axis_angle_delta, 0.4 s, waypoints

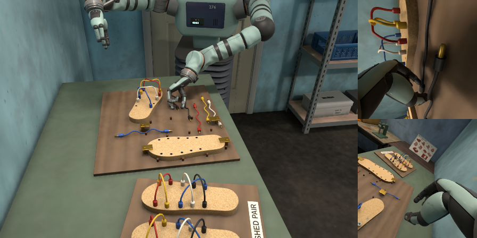R 686 -281 272, 3 22 -98, 98 20 8, 15, tips 13 20 105, 13 59 105, 6 36 63. L 644 -43 21, 66 22 -72, -34 94 -2, 13, tips 11 -22 104, 12 -57 105, 5 -37 62. Base. Camera 1622 146 632, -82 -15 -56, -18 98 0

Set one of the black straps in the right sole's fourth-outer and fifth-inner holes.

right position: 0.1 0.0 0.0; gripper: 1.6; thumb: 0.0 0.0 0.0; index: 0.0 0.0 0.0; middle: 0.0 0.0 -0.1
left position: 0.1 0.0 -0.3; rotation: -0.25 0.94 -0.24 0.2; gripper: 0.0; thumb: 0.2 -0.6 0.0; index: 0.1 0.6 0.0; middle: 0.0 0.0 0.0
base: 0.0 0.0 0.0
